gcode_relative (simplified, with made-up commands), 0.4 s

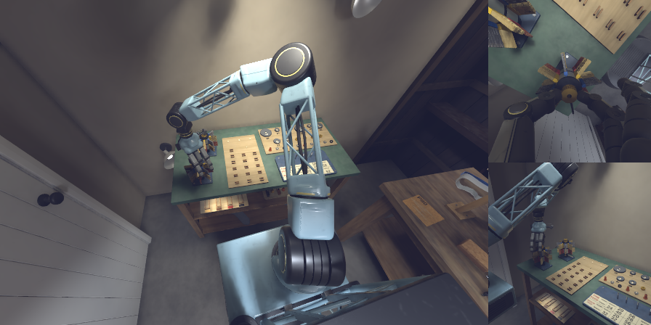R 642 276 182, -5 -2 -100, -89 -45 5, 25, tips 0 -26 175, 30 94 176, 0 22 177, -30 94 176. Camera 13 184 904, 60 -16 -79, -26 -97 0

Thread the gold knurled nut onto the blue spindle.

G91 G1 X0.0 Y0.1 Z0.0 A0.0 B0.1 C-5.5 S10.1
